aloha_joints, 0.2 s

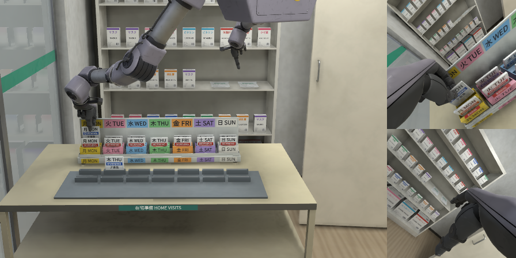R joints 65 13 7 124 25 -123, 768 -443 308, 25 -39 -89, 82 -40 41, 96, tips 15 -12 123, 26 105 124, 5 106 125, -16 106 122, -40 102 103. L joints 18 26 60 62 -52 -62, 533 430 142, 11 -2 -99, -84 54 -10, 0, tips 15 -39 124, 21 -55 125, 5 -53 126, -12 -43 56, -28 -40 50. Torso joints 805. Base. Camera -1238 994 700, 82 -48 -30, -51 -86 0
[0.306, 0.459, 1.041, 1.079, -0.909, -1.088, 0.00, 0.015, -0.039, 0.124, 0.021, -0.055, 0.125, 0.005, -0.053, 0.126, -0.012, -0.043, 0.056, -0.028, -0.040, 0.050, 1.137, 0.227, 0.121, 2.164, 0.440, -2.144, 1.00, 0.015, -0.012, 0.123, 0.026, 0.105, 0.124, 0.005, 0.106, 0.125, -0.016, 0.106, 0.122, -0.040, 0.102, 0.103, 0.805, 0.000, 0.000, 0.000]

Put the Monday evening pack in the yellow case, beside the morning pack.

[0.324, 0.448, 0.993, 1.080, -0.898, -1.140, 0.00, 0.015, -0.052, 0.119, 0.020, -0.048, 0.122, 0.005, -0.047, 0.122, -0.012, -0.043, 0.056, -0.028, -0.040, 0.050, 1.138, 0.227, 0.120, 2.163, 0.439, -2.143, 1.00, 0.015, -0.012, 0.123, 0.026, 0.105, 0.124, 0.005, 0.106, 0.125, -0.016, 0.106, 0.122, -0.040, 0.102, 0.103, 0.805, 0.000, 0.000, 0.000]
